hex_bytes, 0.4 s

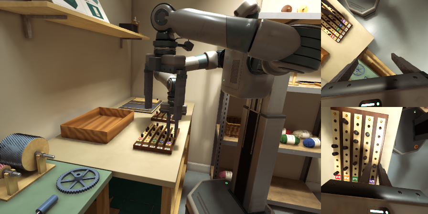R 79 395 931, 0 100 0, 97 0 -23, 25. L 12 163 572, 0 100 1, 64 0 -77, 128. Base. Camera 1229, 1 26 97, 100 -5 0

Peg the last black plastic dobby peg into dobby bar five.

8087FE769800800800CE4800800800800800800000800800800
